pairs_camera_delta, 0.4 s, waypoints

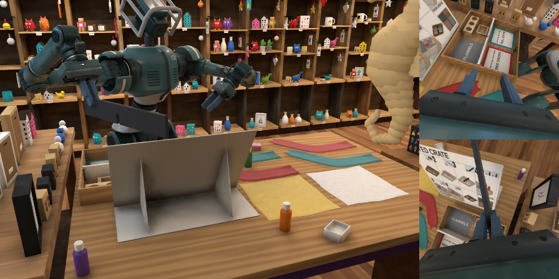R -335 -110 971, 40 92 -3, -65 26 -71, 9. L -10 -133 1353, -69 72 -5, -38 -30 87, 50. Base. Camera 560, -1 -94 -33

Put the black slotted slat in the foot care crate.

R: position x=+11 y=-4 z=+13 rotation rx=+0.1 ry=-14.9 rz=-5.4 grip=-9 | L: position x=+0 y=+0 z=+0 | base forward=+0 left=+0 turn_left=+0.0
